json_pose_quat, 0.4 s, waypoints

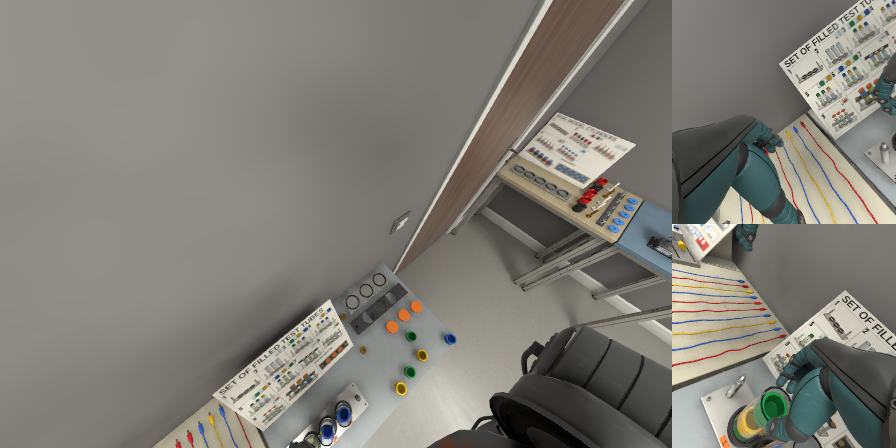R 110 140 152, 2 -1 -100, 87 50 1, 40, tips 15 18 124, 24 73 126, 6 73 125, -11 42 56. L 82 368 244, 0 0 -100, -100 2 0, 96, tips 15 12 123, 21 -106 124, 4 -106 125, -13 -107 122. Base. Camera 217 -43 1057, 45 -34 -83, -60 -80 0
{"right": {"position": [0.110, 0.140, 0.152], "rotation": [0.009, 0.499, 0.866, 0.000], "gripper": 0.040, "thumb": [0.015, 0.018, 0.124], "index": [0.024, 0.073, 0.126], "middle": [0.006, 0.073, 0.125], "ring": [-0.011, 0.042, 0.056]}, "left": {"position": [0.082, 0.368, 0.244], "rotation": [0.002, 0.700, -0.714, 0.000], "gripper": 0.096, "thumb": [0.015, 0.012, 0.123], "index": [0.021, -0.106, 0.124], "middle": [0.004, -0.106, 0.125], "ring": [-0.013, -0.107, 0.122]}, "base": [0.000, 0.000, 0.000]}

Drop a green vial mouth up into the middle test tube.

{"right": {"position": [0.088, -0.015, 0.168], "rotation": [0.007, 0.551, 0.834, 0.001], "gripper": 0.050, "thumb": [0.015, 0.015, 0.124], "index": [0.024, 0.079, 0.126], "middle": [0.006, 0.079, 0.125], "ring": [-0.010, 0.040, 0.065]}, "left": {"position": [0.082, 0.367, 0.243]}}
